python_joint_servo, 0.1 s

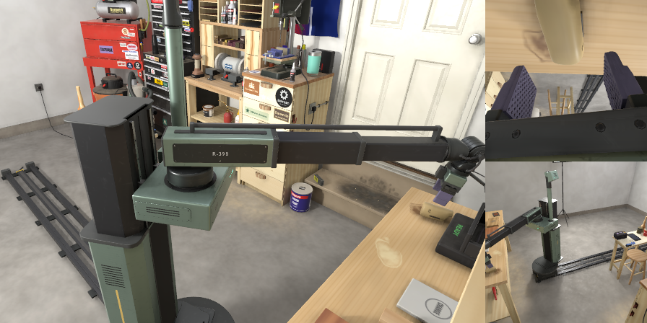R joints -13 236 236 6 -100 30, 863 207 997, -20 6 -98, -28 -96 0, 76. Torso joints 707. Base. Camera 362 -824 1597, -16 87 -47, 98 19 3
arm.servo_j([-0.228, 0.236, 0.236, 0.102, -1.749, 0.519])
arm.gripper.move(0.076)
torso.move(0.707)
base.move(0.000, 0.000, 0.000)

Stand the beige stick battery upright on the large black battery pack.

torso.move(0.699)
